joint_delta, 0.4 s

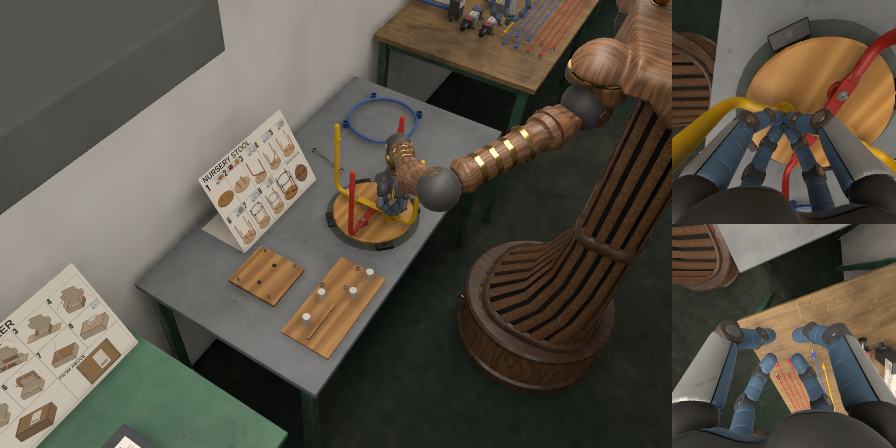R joints 83 87 -83 117 90 -98 98, 539 -486 388, 0 0 -100, 43 -90 0, 40, tips 0 -30 179, 30 0 179, 0 30 179, -29 0 178. L joints 66 81 -121 113 68 -65 -57, 542 347 73, 0 0 -100, 37 93 0, 6, tips 0 13 179, 13 0 180, 0 -13 179, -13 0 179. Torso joints 378. Base. Camera -42 1617 1579, 35 -55 -75, -84 -54 1

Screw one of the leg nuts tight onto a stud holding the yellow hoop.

R500500500500500500500501i500500500m500500500r500500500 L524454528495474456790499t500499500i499500499m500500500r501500500 B500500500
